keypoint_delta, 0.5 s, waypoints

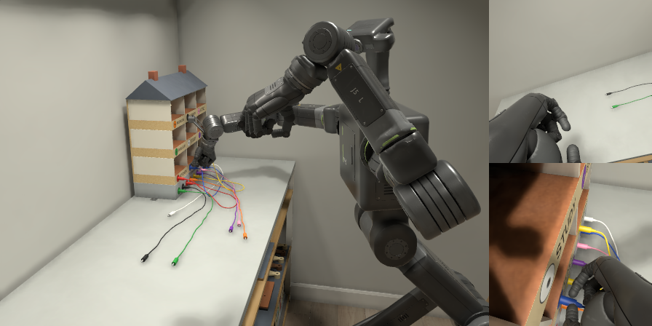R -215 525 1624, -56 81 -15, 26 34 90, 2, tips 14 36 106, 18 60 110, 6 46 62, -10 43 56, -22 42 51. L 41 201 805, 0 96 29, 100 0 -2, 10, tips 17 -29 106, 18 -65 108, 6 -43 74, -10 -40 66, -21 -39 59. Base. Camera 602, 0 30 95, 100 1 0

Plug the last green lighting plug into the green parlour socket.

R591466462516506480505505500t503493501i499505499m500498511r500498506l501498506 L501500500496499500505499500t499500500i500500500m500500500r500500499l501500498 B500500499
